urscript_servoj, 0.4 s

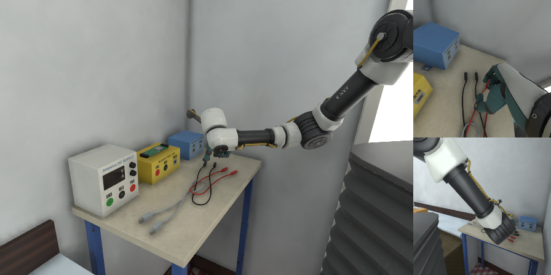R joints -1 37 94 0 -110 141, 306 -564 61, 18 -24 -95, -76 -65 1, 18, tips 17 24 107, 17 70 108, 6 43 74, -10 40 66, -22 39 60. Torso joints 378. Camera 545 250 442, -24 -91 -33, -97 24 4
servoj([-0.0166, 0.6475, 1.6375, -0.0008, -1.9261, 2.4563])
rq_move(207)
set_thumb([0.017, 0.024, 0.107])
set_index([0.017, 0.070, 0.108])
set_middle([0.006, 0.043, 0.074])
set_ring([-0.010, 0.040, 0.066])
set_little([-0.022, 0.039, 0.060])
set_torso([0.378])

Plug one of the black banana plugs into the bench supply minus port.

servoj([-0.0160, 0.7484, 1.4928, 0.1995, -1.9404, 2.7087])
set_thumb([0.017, 0.024, 0.106])
set_index([0.016, 0.070, 0.108])
set_little([-0.021, 0.039, 0.059])
